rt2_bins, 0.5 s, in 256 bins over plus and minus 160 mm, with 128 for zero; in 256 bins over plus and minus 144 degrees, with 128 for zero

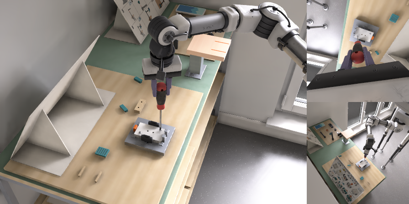R 770 16 1070, 1 1 -100, 86 50 1, 31. Base. Camera 500 813 1841, 25 -67 -70, -94 -34 0

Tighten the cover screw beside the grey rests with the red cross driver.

0 123 127 128 128 129 75 205 128 128 128
